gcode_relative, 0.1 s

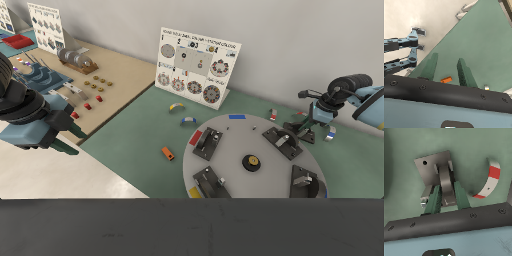R 523 -497 855, 0 -1 -100, 87 -50 0, 27. L 353 313 1008, 1 1 -100, 100 4 1, 40. Base. Head 0 54. Camera 182 0 1313, 59 0 -81, 0 -100 0

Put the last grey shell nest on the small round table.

T1 G91 G1 X0.0 Y0.0 Z0.0 A0.0 B0.0 C0.0 S2.0
